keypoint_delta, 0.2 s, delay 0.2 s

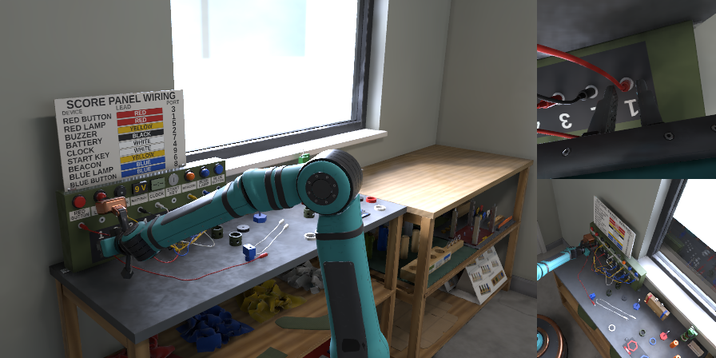R -478 589 1300, -67 35 65, -70 -1 -72, 25. Camera 1508, 0 28 96, 100 -1 0

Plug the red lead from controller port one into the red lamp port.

R519493482502507500502507501
